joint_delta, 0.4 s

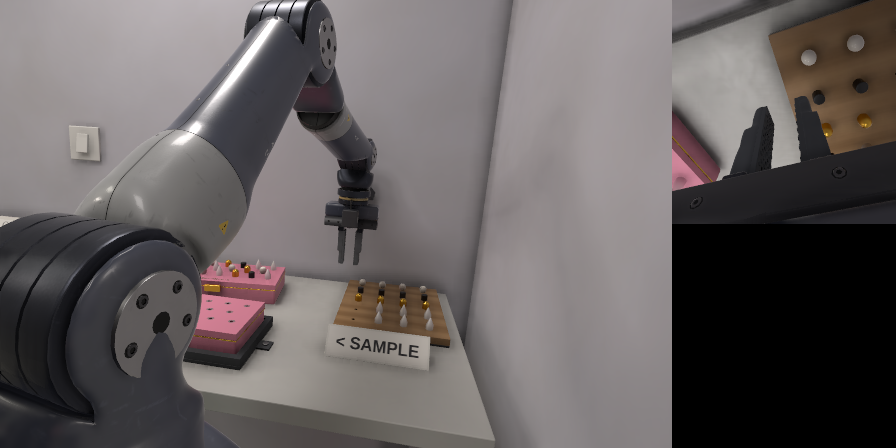R joints -13 54 53 0 72 -11, 636 136 944, 0 1 -100, 40 -92 -1, 21. Torso joints 507. Base. Camera -51 -260 1174, 83 52 -19, 54 -84 6

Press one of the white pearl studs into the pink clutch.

R526567416499514475500 B500500500
